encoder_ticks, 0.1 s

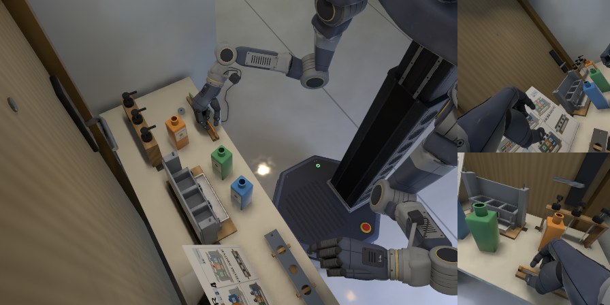R joints 84 8 -53 97 43 -79 -21, 435 -286 51, 0 41 -91, 100 0 0, 6, tips 15 31 124, 15 61 125, 6 44 74, -10 40 66, -22 39 59. L joints 20 18 29 112 67 -104 -54, 439 264 255, 44 -37 -82, -63 53 -57, 26, tips 15 -19 124, 15 -75 125, 6 -43 74, -10 -41 66, -21 -39 60. Torso joints 629. Base. Camera 707 345 1058, -23 -44 -87, -87 49 -1
2998,2142,1450,3156,2541,1152,1805,6,15,31,124,15,61,125,6,44,74,-10,40,66,-22,39,59,2275,2257,2374,3326,2811,864,1431,26,15,-19,124,15,-75,125,6,-43,74,-10,-41,66,-21,-39,60,629,0,0,2048

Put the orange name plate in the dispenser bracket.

2998,2138,1451,3148,2539,1159,1797,7,15,31,124,15,62,125,6,44,74,-10,40,66,-21,39,60,2275,2257,2374,3326,2811,864,1431,26,15,-18,124,14,-76,125,6,-43,75,-10,-41,66,-21,-39,60,629,0,0,2048
